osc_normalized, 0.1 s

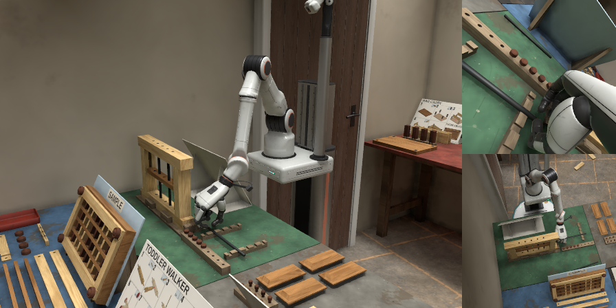R 553 163 787, 2 -12 -99, 100 1 2, 6, tips 24 47 155, 25 86 156, 9 62 105, -14 57 94, -31 56 85. Base. Camera 1351 1583 1595, -52 -81 -29, -84 54 0

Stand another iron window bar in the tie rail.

[0.004, 0.000, -0.013, 0.000, 0.000, 0.000, 0.92, 0.000, 0.000, 0.000, 0.000, 0.000, 0.000, 0.000, 0.000, 0.000, 0.000, 0.000, 0.000, 0.000, 0.000, 0.000, 0.000, 0.000, 0.000]
